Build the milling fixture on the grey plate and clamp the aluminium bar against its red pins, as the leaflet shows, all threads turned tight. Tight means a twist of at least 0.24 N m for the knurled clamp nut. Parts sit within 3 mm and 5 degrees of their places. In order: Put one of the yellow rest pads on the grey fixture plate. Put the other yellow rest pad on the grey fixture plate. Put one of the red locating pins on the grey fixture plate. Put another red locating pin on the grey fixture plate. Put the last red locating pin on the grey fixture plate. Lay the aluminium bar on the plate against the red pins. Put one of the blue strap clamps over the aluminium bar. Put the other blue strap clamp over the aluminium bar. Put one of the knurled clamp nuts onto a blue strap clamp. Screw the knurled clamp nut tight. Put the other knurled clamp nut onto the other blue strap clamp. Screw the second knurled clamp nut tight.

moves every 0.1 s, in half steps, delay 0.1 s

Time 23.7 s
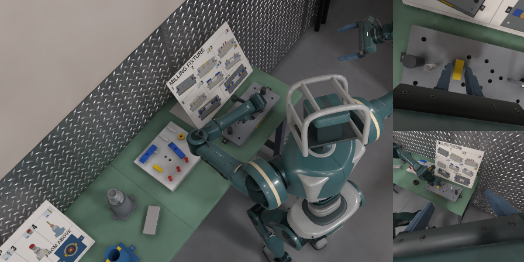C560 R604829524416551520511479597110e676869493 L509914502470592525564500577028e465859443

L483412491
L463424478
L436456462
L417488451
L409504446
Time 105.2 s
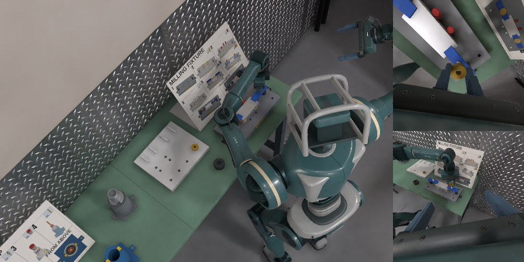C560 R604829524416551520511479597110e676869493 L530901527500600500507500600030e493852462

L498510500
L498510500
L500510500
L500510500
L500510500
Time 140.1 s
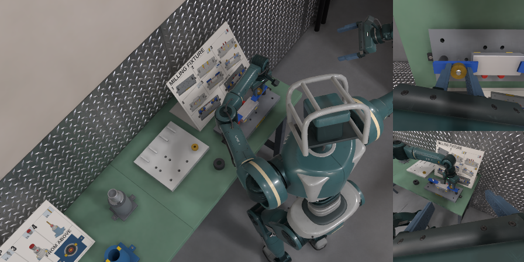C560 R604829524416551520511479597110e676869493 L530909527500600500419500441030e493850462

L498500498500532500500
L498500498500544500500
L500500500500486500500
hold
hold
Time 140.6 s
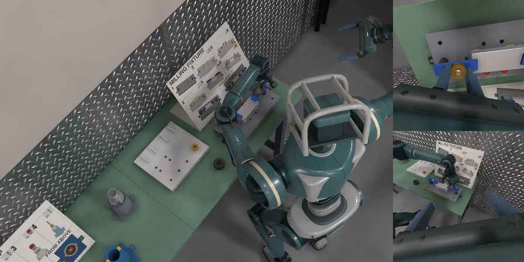C560 R604829523416551520511479597110e676869493 L530909527500600500416500445030e493850462

hold
hold
L500500500500508500500
L500500500500518500500
L500500500500530500500
L500500500500538500500
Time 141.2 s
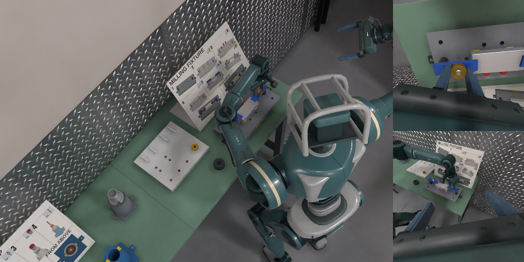C560 R604829524416551520511479597110e676869493 L530909527500600500411500455030e493850462

L500500500500540500500
L500500500500540500500
L500500498500536500500
L500500498500528500500
L500500498500516502500
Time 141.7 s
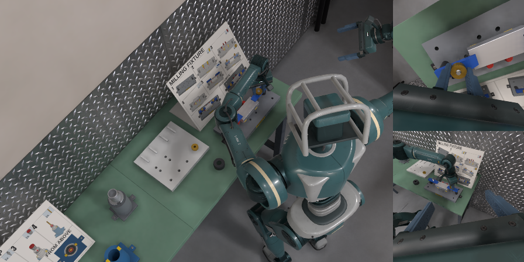C560 R604829524416551520511479597110e676869493 L530909527500600501402500481031e492850462

L498500500500508502500
hold
hold
L500500500500502500513
hold
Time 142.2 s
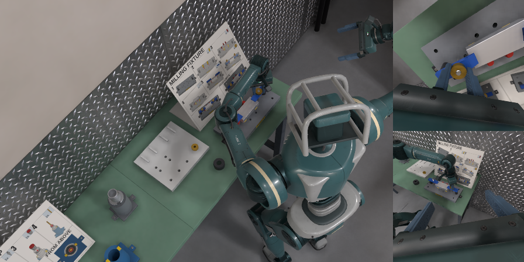C560 R604829524416551520511479597110e676869493 L530909527500600500401500486031e493850462

hold
hold
L500498500
L500486500
L496472498500498500500
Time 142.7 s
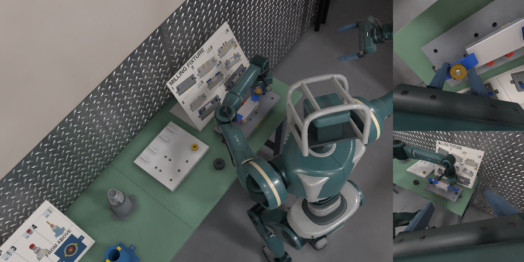C560 R604829524416551520511479597110e676869493 L530908527500600501401500487044e493849462

L483464487500482500503
L464464472500466500500
L441480452500456500500
L424498437498452500500
L414508431498450500500
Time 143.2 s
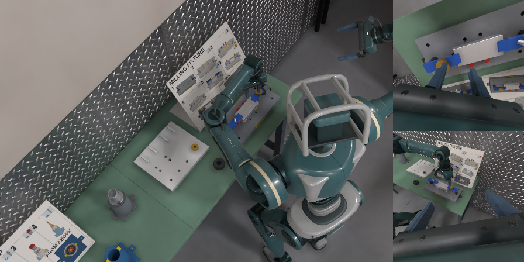C560 R604829524416551520511479597110e676869493 L518901518499600501410500457047e477846455

L414510431498450498500
L414512431498450498500
L414512431498452500500
L414512431498452500500
L414510431498452500500
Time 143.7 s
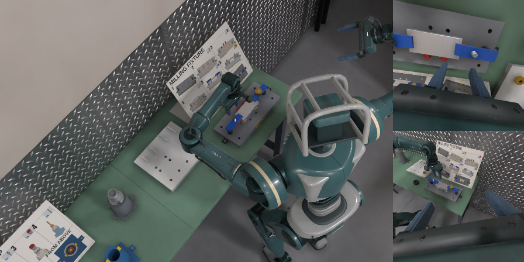C560 R604829524416551520511479597110e676869493 L495904500500600500438500422047e456848435

L414510431500450500500
L414510431500450500500
L414510431498452500500
L414510433498452500500
L414510433498452500500
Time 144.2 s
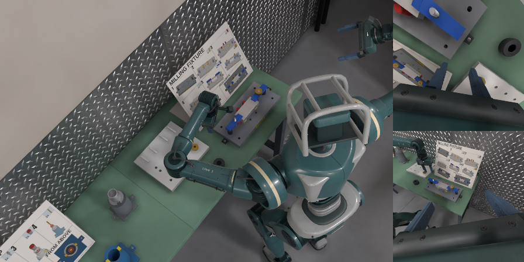C560 R604829524416551520511479597110e676869493 L472907481500600500479500402047e444849411

L418512433500452500500
L431522444500452500500
L447534457500458500500
L471538476498474502500
L490534493498490502500
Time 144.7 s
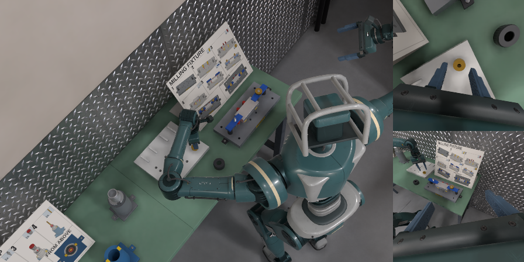C560 R604829523416551520511479597110e676869493 L456913468500600500517500401047e442851395

L500520502500498500500
L500506500
hold
hold
L498508500
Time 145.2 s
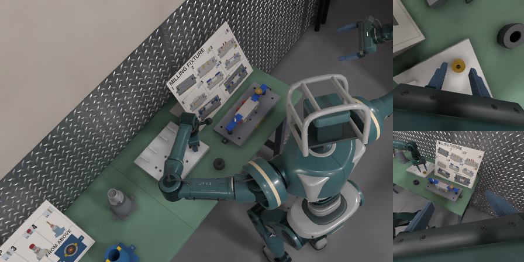C560 R604829523416551520511479597110e676869493 L456916468500600500518500402047e442852395

L498516500
L498522500
L498522500
L500522500
L500518500500500500474
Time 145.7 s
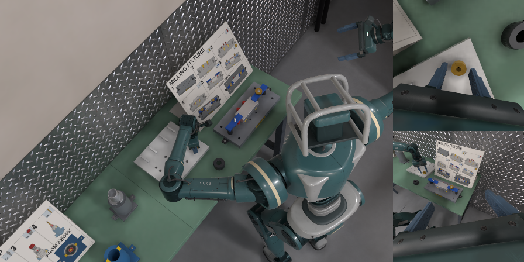C560 R604829524416551520511479597110e676869493 L455921468500600500518500402047e442854395

L500510500
L500504500
hold
hold
L500492500500498500500
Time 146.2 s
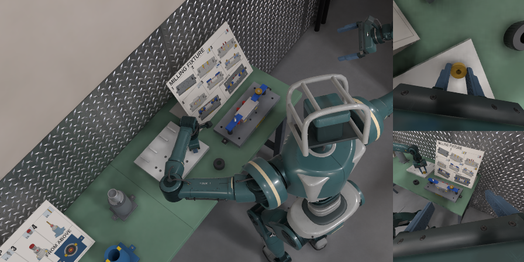C560 R604829523416551520511479597110e676869493 L455922468500600500518500402031e442855395

L502480500500494500500
L510464507500478500500
L519456511500462500500
L539458522500450500500e501484524
L556462531500444500500e504486540
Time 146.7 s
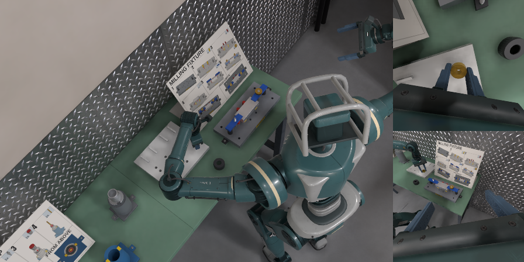C560 R604829523416551520511479597110e676869493 L459914471500600500543500410031e442852398

L566466536500440500500e507490551
L566466536500440500500
L566466536500440500500
L566464536500440500500
L566466536500438498500
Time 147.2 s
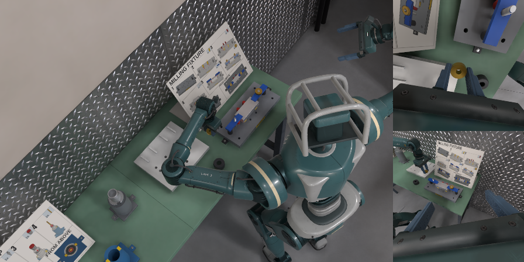C560 R604829524416551520511479597110e676869493 L477905480500600500584500445031e445850412

L566466536500438498500
L564466536500440500500
L564466536500440500500
L566466536500438500500
L562470534500440500500
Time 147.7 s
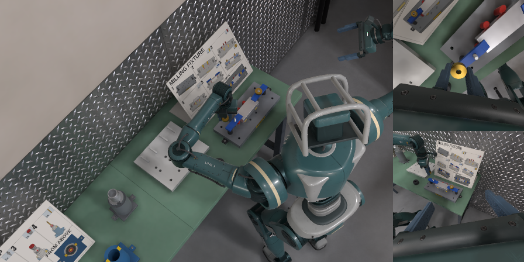C560 R604829524416551520511479597110e676869493 L495895490500600500600500499031e452846428

L543500523500448500500
L521530511500456500500
L506540502500474500500
L502532500
L500516500
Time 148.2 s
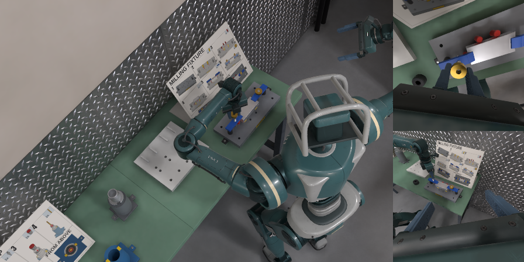C560 R604829524416551520511479597110e676869493 L501900493500600500595500530031e455849433

L500506500
hold
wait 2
L500502498
L502506498
L502510498
